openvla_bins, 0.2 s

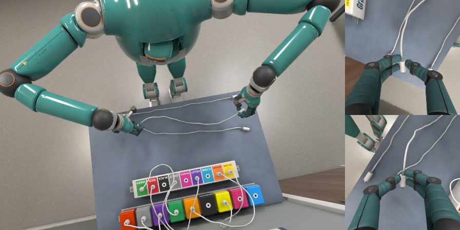R -157 47 928, 34 13 93, 71 62 -34, 7, tips 0 -11 145, 12 11 146, -12 13 146. L 299 -19 919, -5 48 88, -45 -79 41, 7, tips 0 13 145, 12 -10 146, -12 -12 147. Base. Camera 992, 0 -26 -97

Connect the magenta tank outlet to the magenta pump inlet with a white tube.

137 132 115 135 155 137 0 128 128 128 128 128 128 128 128 128 130 137 108 108 118 124 0 128 128 128 128 128 128 128 128 128 128 128 128
